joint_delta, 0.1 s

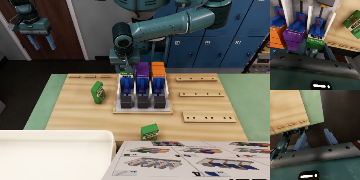R joints 102 74 -97 111 -85 94 -154, 402 -363 1043, -1 -1 -100, 18 -98 1, 62. L joints 93 17 -99 89 -72 84 -99, 412 13 978, -26 -5 -96, 20 -98 0, 55. Torso joints 436. Base. Camera 903 164 1447, -63 -15 -76, -21 98 -1

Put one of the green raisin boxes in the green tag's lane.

L490498494496490490496494 B500500500
